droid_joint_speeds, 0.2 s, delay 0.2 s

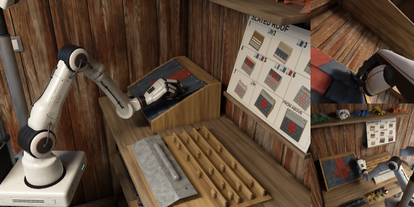R joints -51 33 116 55 -90 14, 616 497 176, 84 37 -40, 37 14 92, 10, tips 21 47 178, 34 78 178, 8 80 177, -14 61 79, -31 59 72. Torso joints 463. Base. Camera 647 -1070 928, -9 88 -46, 100 8 -4

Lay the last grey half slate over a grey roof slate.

[-0.09, -0.10, 0.24, 0.15, -0.19, 0.11, 0.84, 0.001, -0.009, -0.001, -0.004, 0.026, -0.002, 0.003, 0.020, 0.001, 0.001, -0.008, 0.029, -0.001, -0.006, 0.024, 0.000, 0.000, 0.000, 0.00]
